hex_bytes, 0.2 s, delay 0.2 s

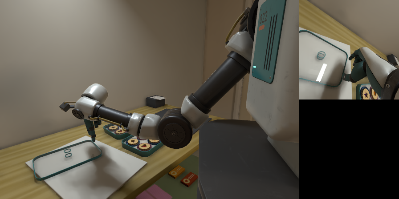R -265 328 649, 1 100 0, -52 0 85, 36, tips 14 12 124, 15 82 125, 6 44 74, -10 40 66, -22 39 60. Base. Camera 411, -1 26 97, 100 3 0

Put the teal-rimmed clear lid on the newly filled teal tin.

9AE8378337EE7F0710A14800800800800800800800800800800800800800800800800800800
